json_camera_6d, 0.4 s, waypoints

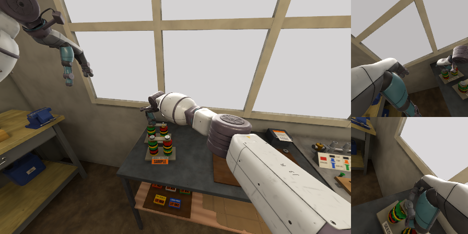R -174 43 918, 0 85 52, -46 -46 76, 10, tips 20 36 134, 29 79 136, 9 55 88. L -399 -167 531, 0 85 52, 7 52 -85, 119, tips 22 14 152, 30 -130 154, 6 -130 154. Base. Camera 662, 0 -86 -52
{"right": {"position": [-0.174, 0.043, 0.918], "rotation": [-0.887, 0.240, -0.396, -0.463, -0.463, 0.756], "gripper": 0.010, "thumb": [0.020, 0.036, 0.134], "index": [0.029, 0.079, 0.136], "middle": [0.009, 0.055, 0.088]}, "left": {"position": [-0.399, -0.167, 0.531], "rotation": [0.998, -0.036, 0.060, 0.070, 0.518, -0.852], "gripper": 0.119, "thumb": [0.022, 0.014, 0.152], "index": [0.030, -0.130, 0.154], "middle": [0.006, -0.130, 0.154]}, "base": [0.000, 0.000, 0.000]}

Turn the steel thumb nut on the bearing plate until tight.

{"right": {"position": [-0.174, 0.044, 0.918], "rotation": [-0.887, 0.241, -0.394, -0.462, -0.466, 0.755], "gripper": 0.015, "thumb": [0.024, 0.033, 0.133], "index": [0.027, 0.083, 0.135], "middle": [0.009, 0.055, 0.086]}, "left": {"position": [-0.399, -0.168, 0.530], "rotation": [0.998, -0.041, 0.056, 0.069, 0.515, -0.854], "gripper": 0.119, "thumb": [0.022, 0.014, 0.152], "index": [0.030, -0.130, 0.154], "middle": [0.006, -0.130, 0.154]}, "base": [0.000, 0.000, 0.001]}
